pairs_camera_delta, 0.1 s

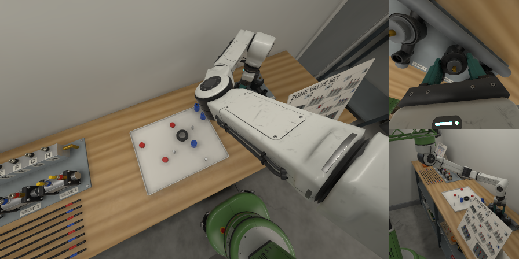R 251 -229 696, 0 37 93, 33 -87 35, 58. Base. Head -28 68. Camera 629, 0 -37 -93

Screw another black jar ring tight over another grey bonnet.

position x=+0 y=+0 z=+0 rotation rx=+0.0 ry=+10.8 rz=+26.6 grip=-10 | base forward=+0 left=+0 turn_left=+0.0 | head pan=+0.0 tilt=-0.1
